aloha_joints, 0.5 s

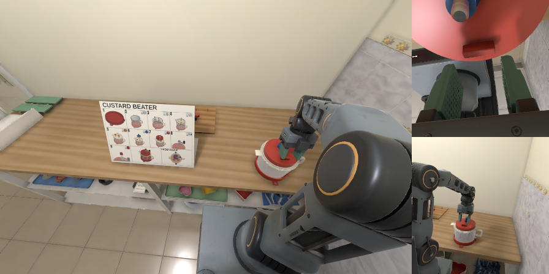R joints 21 -1 118 -5 77 161, 339 -123 177, -25 0 -97, 0 -100 0, 44. Torso joints 463. Base. Camera 17 173 627, 65 5 -76, 8 -100 0
[0.361, -0.011, 2.053, -0.088, 1.340, 2.806, 0.47, 0.463, 0.000, 0.000, 0.000]

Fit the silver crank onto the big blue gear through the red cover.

[0.190, 0.115, 1.765, -0.010, 1.306, 2.800, 0.38, 0.463, 0.000, 0.000, 0.000]
